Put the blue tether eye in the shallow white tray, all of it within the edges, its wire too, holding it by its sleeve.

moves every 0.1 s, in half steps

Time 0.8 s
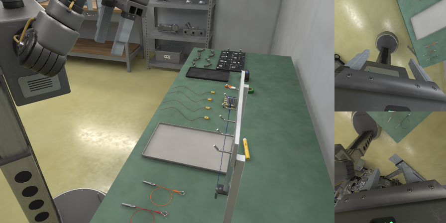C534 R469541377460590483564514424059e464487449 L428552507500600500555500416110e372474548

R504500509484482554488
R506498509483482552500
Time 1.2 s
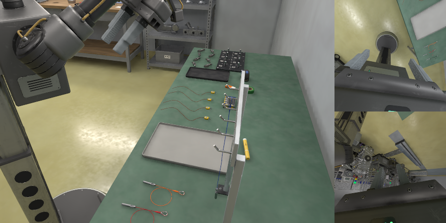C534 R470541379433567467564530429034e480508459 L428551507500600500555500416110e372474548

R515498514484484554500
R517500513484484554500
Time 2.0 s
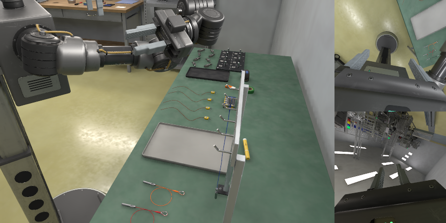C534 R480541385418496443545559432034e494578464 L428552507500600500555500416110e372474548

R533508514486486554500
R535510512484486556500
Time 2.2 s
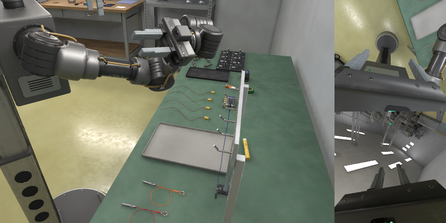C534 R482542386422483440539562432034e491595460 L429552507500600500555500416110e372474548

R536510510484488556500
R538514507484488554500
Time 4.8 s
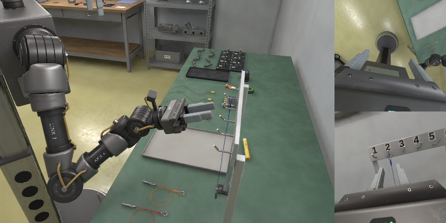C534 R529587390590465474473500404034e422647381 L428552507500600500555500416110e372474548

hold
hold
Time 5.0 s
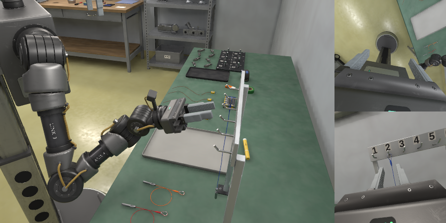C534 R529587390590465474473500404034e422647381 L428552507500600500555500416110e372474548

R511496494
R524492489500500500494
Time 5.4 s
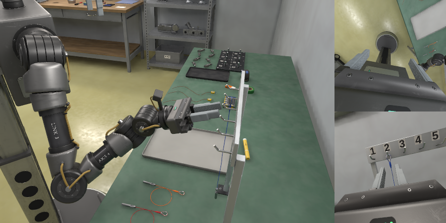C534 R534586388590465474473500404022e426645380 L428552507500600500555500416110e372474548

R534488488
R529488491500500500496
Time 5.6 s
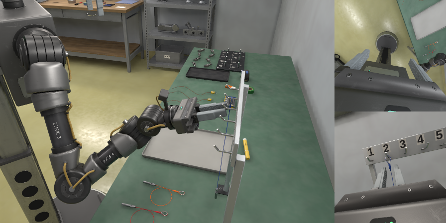C534 R537585387590465474473500404021e429644378 L428552507500600500555500416110e372474548

R521492494
R514494497
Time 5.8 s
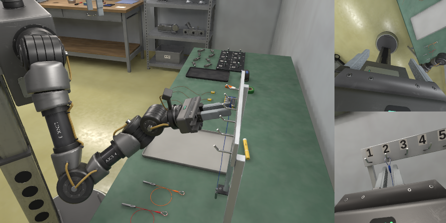C534 R540584386590465474472500404017e432643378 L428552507500600500555500416110e372474548

R508498499
hold
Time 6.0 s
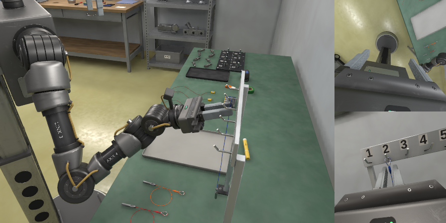C534 R540583386590465474473500404017e433643377 L428551507500600500555500416110e372474548

R500500500
R498498500500500500483
hold
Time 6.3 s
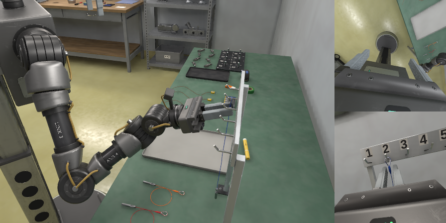C534 R540583386590465474473500404017e433643377 L428552507500600500555500416110e372474548

hold
hold
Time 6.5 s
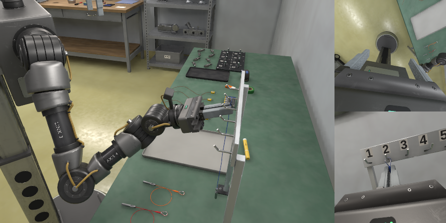C534 R540583386590465474473500404005e433643377 L428551507500600500555500416110e372474548

hold
hold
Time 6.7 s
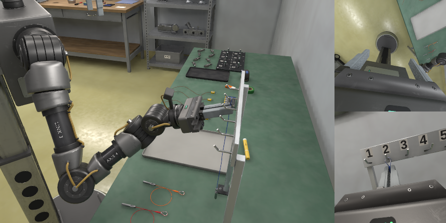C534 R540583386590465474473500404005e433643377 L428552507500600500555500416110e372474548

hold
hold
R498498500
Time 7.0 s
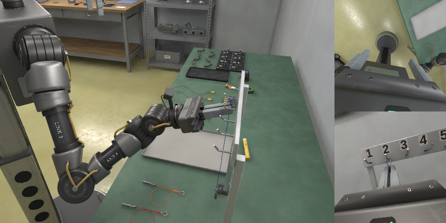C534 R540583386590465474473500404005e433643377 L428552507500600500555500416110e372474548

R494496503
R489490504
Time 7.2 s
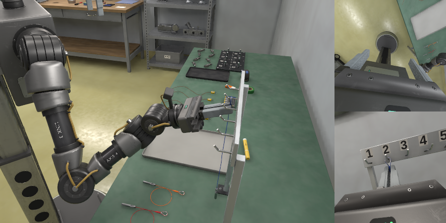C534 R540583386590465474472500404005e433643378 L428552507500600500555500416110e372474548

R485486505
R481482506
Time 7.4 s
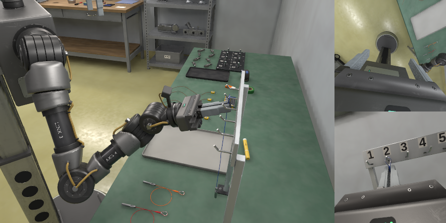C534 R538582387590465474473500404005e432643378 L428552507500600500555500416110e372474548

R477480508500498500500
R475480521500496500500
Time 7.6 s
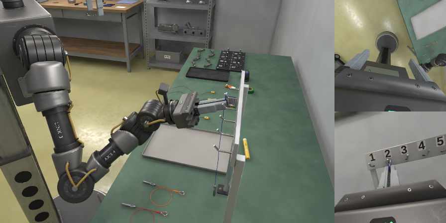C534 R537580387590465474473500404005e432643378 L428552507500600500555500416110e372474548

R474484535500492498500
R471490550500488498500
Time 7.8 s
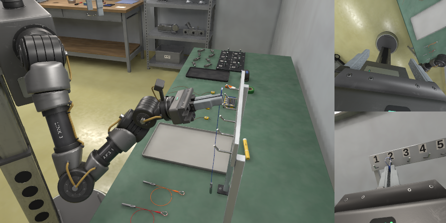C534 R534579390591465476474500403005e432644380 L428551507500600500555500416110e372474548

R468496559500486498500
R475498564500482498500
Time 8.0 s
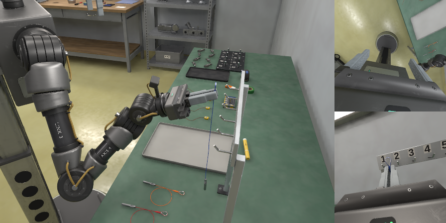C534 R531578395591465480479500402005e430646382 L428552507500600500555500416110e372474548

R486498566500480498500
R499498569498480500500
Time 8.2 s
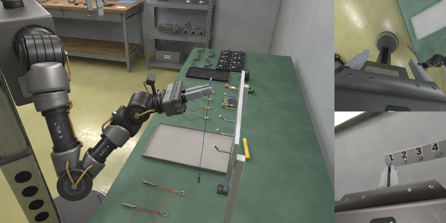C534 R529578403592464488487500401005e429646382 L428551507500600500555500416110e372474548

R508500574498480502500
R519500582498478502500
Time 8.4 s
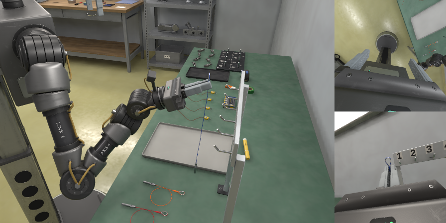C534 R529578411593465494493500400005e431646384 L428551507500600500555500416110e372474548

R527500591498478502500
R538500593499478504500e558490518
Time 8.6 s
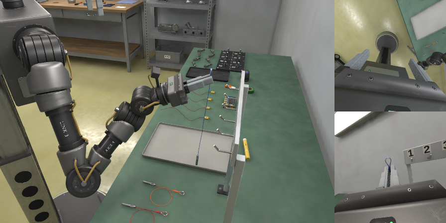C534 R531578417594465500499499400005e435646386 L428551507500600500555500416110e372474548

R548500593499478506500
R557500587497478507500
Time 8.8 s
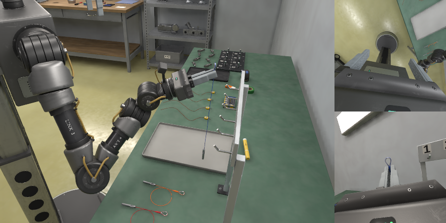C534 R537578429594467508508499400005e442645388 L428552507500600500555500416110e372474548

R562500580497478507500
R561500574499478506500
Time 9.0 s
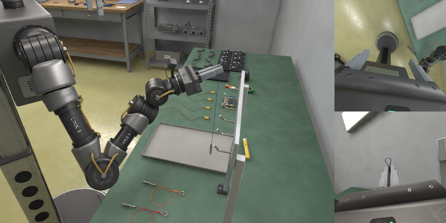C534 R543578438594469515516498401005e449643389 L428552507500600500555500416110e372474548

R557504567499480506500
R552516560497480507500
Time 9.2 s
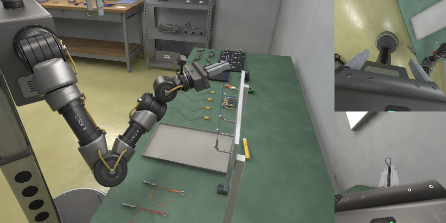C534 R549578445593471522523499403005e455640389 L428552507500600500555500416110e372474548

R544526551497480507500
R535532546498480509500
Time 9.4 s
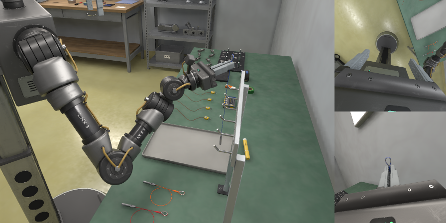C534 R554580450592473529529498404005e458637388 L428552507500600500555500416110e372474548

R528528544498482509500
R520522541497484507500
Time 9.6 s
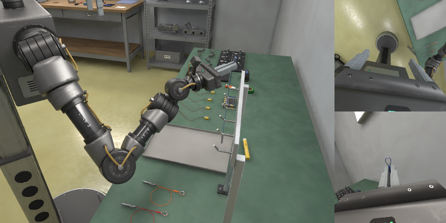C534 R556583453591475533534499406005e461635387 L428552507500600500555500416110e372474548

R514514534497486505500
R508506521
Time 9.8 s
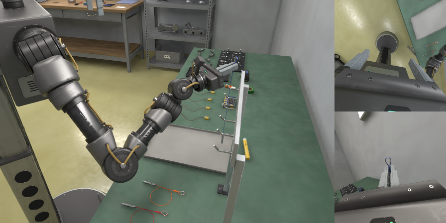C534 R559585458589478539540499408005e463633387 L428552507500600500555500416110e372474548

hold
hold
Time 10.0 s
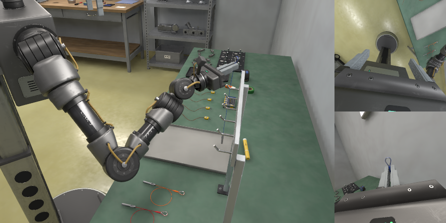C534 R559585459589478540541498409005e463633387 L428552507500600500555500416110e372474548

hold
hold
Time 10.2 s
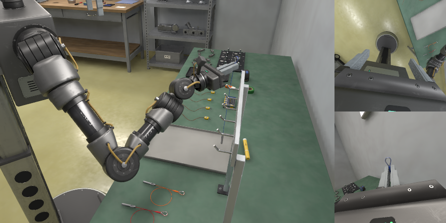C534 R559585459589478540541498409005e463633387 L428551507500600500555500416110e372474548

hold
hold
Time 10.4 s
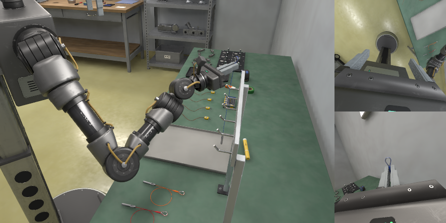C534 R559585459589478540541498409005e463633387 L428552507500600500555500416110e372474548

hold
hold
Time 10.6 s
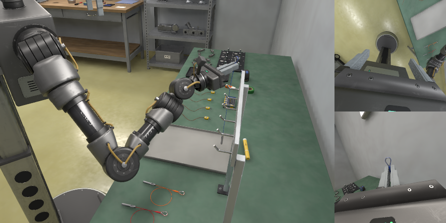C534 R559585459589478540541498409005e463633387 L428552507500600500555500416110e372474548

hold
hold
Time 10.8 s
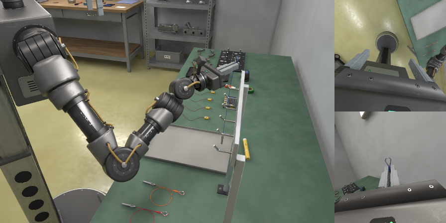C534 R559585459589478540541498409005e463633387 L428552507500600500555500416110e372474548

hold
hold
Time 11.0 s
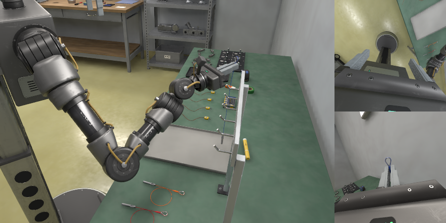C534 R559585459589478540541498409005e463633387 L428552507500600500555500416110e372474548

hold
hold
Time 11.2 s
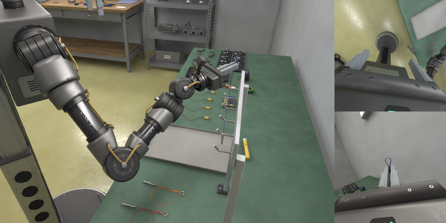C534 R559585459589478540541498409005e463633387 L428552507500600500555500416110e372474548

hold
hold
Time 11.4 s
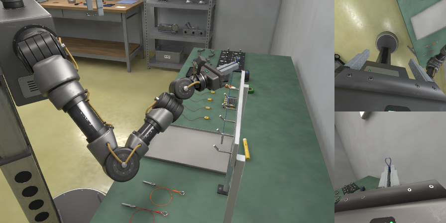C534 R559585459589478540541498409005e463633387 L428552507500600500555500416110e372474548

hold
hold
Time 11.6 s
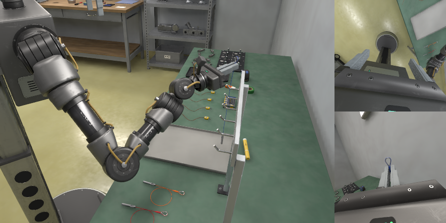C534 R559585459589478540541498409005e463633387 L428552507500600500555500416110e372474548

hold
hold
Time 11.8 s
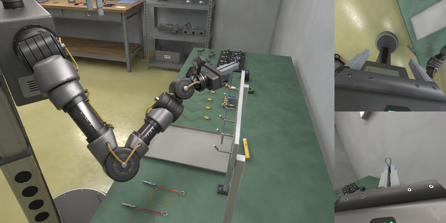C534 R559585459589478540541498409005e463633387 L428552507500600500555500416110e372474548

hold
hold
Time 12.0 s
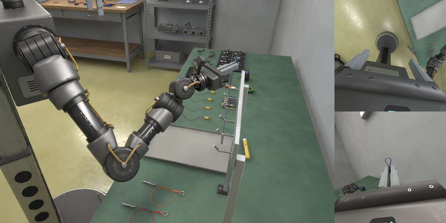C534 R559585459589478540541498409005e463633387 L428552507500600500555500416110e372474548

hold
hold
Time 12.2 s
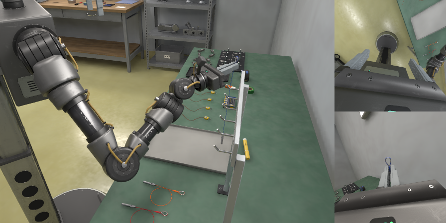C534 R559585459589478540541498409005e463633387 L428552507500600500555500416110e372474548

hold
hold
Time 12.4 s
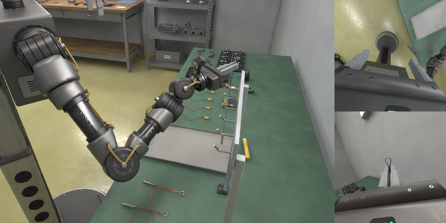C534 R559585459589478540541498409005e463633387 L428552507500600500555500416110e372474548

hold
hold
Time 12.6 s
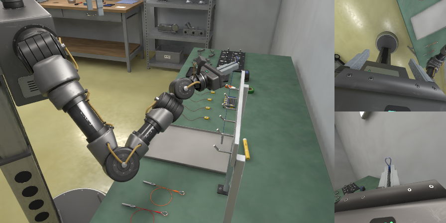C534 R559585459589478540541498409005e463633387 L428552507500600500555500416110e372474548

hold
hold
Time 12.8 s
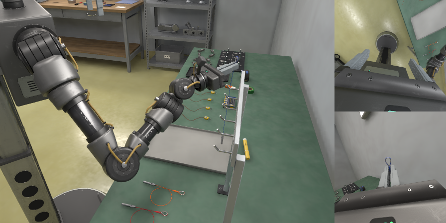C534 R559585459589478540541498409005e463633387 L428552507500600500555500416110e372474548

hold
hold
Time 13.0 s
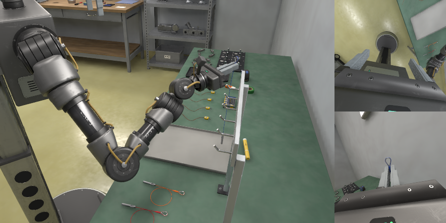C534 R559585459589478540541498409005e463633387 L428552507500600500555500416110e372474548

hold
hold
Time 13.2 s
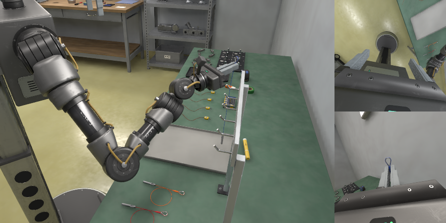C534 R559585459589478540541498409005e463633387 L428552507500600500555500416110e372474548

hold
hold
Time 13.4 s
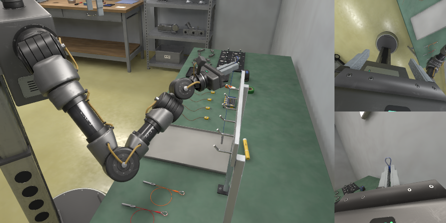C534 R559585459589478540541498409005e463633387 L428552507500600500555500416110e372474548

hold
hold
